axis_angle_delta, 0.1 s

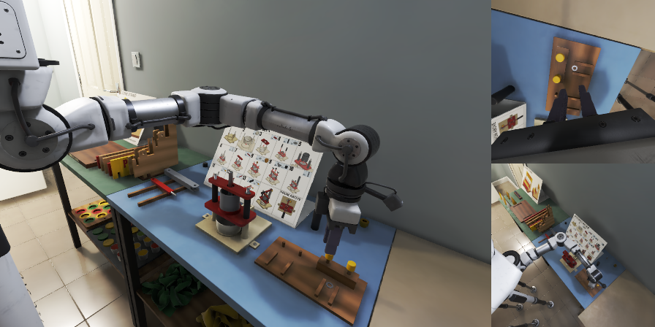R 506 -477 118, 0 0 -100, -98 -21 0, 23. Base. Camera 66 -458 456, 85 37 -38, 42 -91 6

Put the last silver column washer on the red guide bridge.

position: -0.3 -1.8 -3.3; rotation: 0.00 0.00 -1.00 15.5
